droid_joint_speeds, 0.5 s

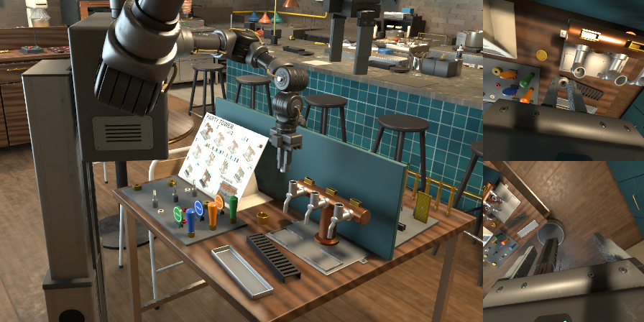R joints -21 147 45 103 -83 52 139, 436 -341 690, 0 0 -100, 0 -100 0, 110. L joints 85 40 -106 100 -72 -7 -3, 500 294 243, 0 0 -100, 45 -89 0, 19. Torso joints 935. Base. Camera 140 -1113 817, 14 92 -36, 99 -15 2

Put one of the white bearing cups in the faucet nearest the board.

[0.00, 0.00, 0.00, 0.00, 0.00, 0.00, -0.01, 0.00, -0.06, -0.15, 0.01, -0.24, 0.05, 0.01, -0.05, 0.87, 0.000, 0.000, 0.000, 0.000]
